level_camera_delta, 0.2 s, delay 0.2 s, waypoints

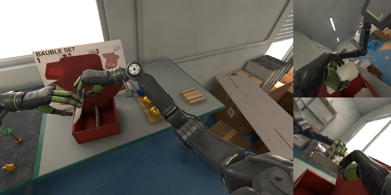R -244 342 391, -67 74 -5, -71 -67 -22, 0, tips 15 39 124, 24 52 125, 6 52 126, -10 40 60, -21 40 54. L -255 350 329, 71 67 21, -68 73 -1, 52, tips 15 -13 124, 23 -81 125, 7 -81 125, -10 -41 61, -22 -40 56. Base. Camera 534, 0 67 74, 100 0 0

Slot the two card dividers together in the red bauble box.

R501500500500500498500t501514495i498493497m499493496r500502496l500502497 L470480490501499501505t500503500i500497500m500498500r500501504l500501504 B500500500
